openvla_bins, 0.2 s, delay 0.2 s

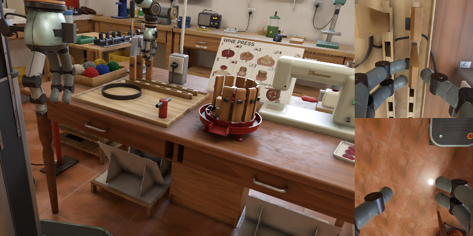R -222 -32 499, -9 94 32, 5 -32 95, 54, tips 0 -36 145, 12 35 146, -12 35 146. L -141 -311 1452, -8 91 40, 46 -33 83, 17, tips 0 17 145, 12 -18 146, -12 -15 147. Base. Camera 470, 8 -91 -41

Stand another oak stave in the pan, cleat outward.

128 128 128 128 128 128 111 128 128 128 128 128 128 128 128 128 128 130 129 128 128 128 11 128 128 128 128 130 128 128 128 128 128 128 128
